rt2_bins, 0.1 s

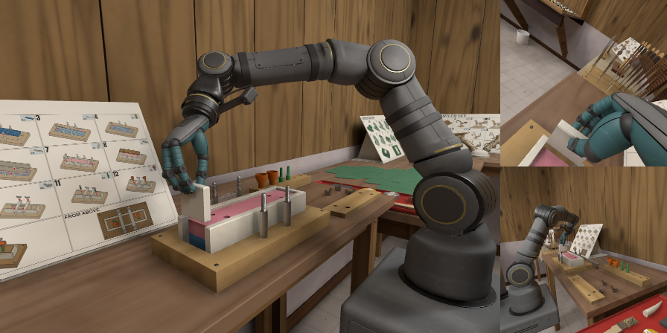R 349 340 130, -25 0 -97, 0 100 0, 8, tips 13 28 104, 20 48 105, 5 48 105. Base. Camera -6 598 238, 66 -73 -18, -74 -67 -1

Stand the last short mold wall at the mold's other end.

0 128 128 124 128 128 128 255 128 128 128 128 128 128 128 128 128 128 128 128
